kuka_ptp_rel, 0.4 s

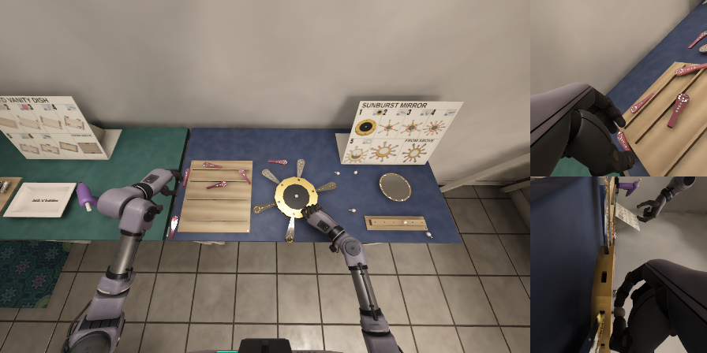R joints -24 14 113 80 -33 -127, 417 -202 24, 86 2 -51, 15 95 29, 4, tips 13 33 108, 22 58 109, 5 45 63, -12 43 56, -28 40 51. L joints -6 33 121 33 -65 2, 472 351 134, 14 -3 -99, -96 26 -14, 34, tips 15 -22 125, 23 -72 125, 5 -71 125, -11 -40 66, -27 -38 59. Torso joints 634. Base. Head 0 66. Camera 220 0 786, 41 0 -91, 0 -100 0

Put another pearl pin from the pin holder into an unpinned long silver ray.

R: PTP_REL {A1 -0.01, A2 0.01, A3 -0.02, A4 0.05, A5 0.01, A6 -0.05}
R: GRIP(13.5)
R: SET_thumb({thumb_x 1.3, thumb_y -5.0, thumb_z 1.0})
R: SET_index({index_x 1.1, index_y 6.9, index_z 0.0})
R: SET_middle({middle_x 0.0, middle_y -0.8, middle_z 6.9})
R: SET_ring({ring_x 0.0, ring_y -2.8, ring_z 8.4})
R: SET_little({little_x 0.5, little_y -2.3, little_z 6.9})
